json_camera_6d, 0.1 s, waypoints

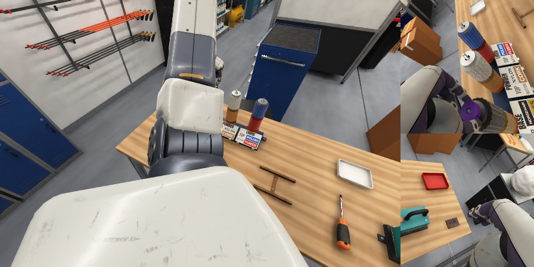R 576 201 81, 0 65 76, 98 -15 13, 96, tips 15 -12 123, 21 106 124, 4 106 125, -13 107 122, -28 104 102. L 59 -237 745, -1 65 76, -97 -20 16, 13, tips 16 -26 124, 15 -65 125, 7 -43 68, -10 -40 60, -20 -39 54. Base. Head 79 49. Camera 648, 0 -65 -76
{"right": {"position": [0.576, 0.201, 0.081], "rotation": [-0.195, -0.745, 0.638, 0.981, -0.148, 0.126], "gripper": 0.096, "thumb": [0.015, -0.012, 0.123], "index": [0.021, 0.106, 0.124], "middle": [0.004, 0.106, 0.125], "ring": [-0.013, 0.107, 0.122], "little": [-0.028, 0.104, 0.102]}, "left": {"position": [0.059, -0.237, 0.745], "rotation": [-0.256, 0.732, -0.631, -0.967, -0.198, 0.161], "gripper": 0.013, "thumb": [0.016, -0.026, 0.124], "index": [0.015, -0.065, 0.125], "middle": [0.007, -0.043, 0.068], "ring": [-0.010, -0.040, 0.060], "little": [-0.020, -0.039, 0.054]}, "base": [0.000, 0.000, 0.000], "head": [1.374, 0.862]}

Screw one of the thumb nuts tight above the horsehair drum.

{"right": {"position": [0.576, 0.201, 0.081], "rotation": [-0.194, -0.744, 0.639, 0.981, -0.148, 0.126], "gripper": 0.096, "thumb": [0.015, -0.012, 0.123], "index": [0.021, 0.106, 0.124], "middle": [0.004, 0.106, 0.125], "ring": [-0.013, 0.107, 0.122], "little": [-0.028, 0.104, 0.102]}, "left": {"position": [0.059, -0.238, 0.745], "rotation": [-0.627, 0.591, -0.508, -0.779, -0.474, 0.410], "gripper": 0.001, "thumb": [0.018, -0.039, 0.121], "index": [0.016, -0.054, 0.122], "middle": [0.007, -0.043, 0.066], "ring": [-0.010, -0.040, 0.057], "little": [-0.020, -0.039, 0.053]}, "base": [0.000, 0.000, -0.001], "head": [1.371, 0.862]}
